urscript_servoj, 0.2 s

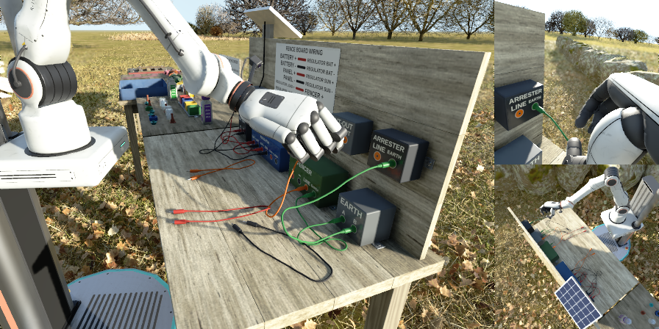R joints 23 20 119 12 -26 37, 719 -239 255, 58 11 -81, 56 -77 31, 8, tips 24 46 154, 25 89 157, 9 62 105, -14 57 94, -30 55 85. Torso joints 591. Base. Camera 520 -806 495, 6 91 -42, 100 -7 0
servoj([0.3995, 0.3513, 2.0768, 0.2013, -0.4456, 0.6532])
rq_move(239)
set_thumb([0.024, 0.046, 0.154])
set_index([0.025, 0.089, 0.157])
set_middle([0.009, 0.062, 0.105])
set_ring([-0.014, 0.057, 0.094])
set_little([-0.030, 0.055, 0.085])
set_torso([0.591])
set_base([0.000, 0.000, 0.0000])

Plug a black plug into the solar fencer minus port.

servoj([0.4619, 0.3152, 2.1533, -0.1353, -0.4867, 0.9148])
rq_move(240)
set_thumb([0.025, 0.045, 0.154])
set_index([0.025, 0.089, 0.156])
set_middle([0.009, 0.061, 0.105])
set_ring([-0.014, 0.057, 0.093])
set_base([0.000, 0.000, -0.0001])
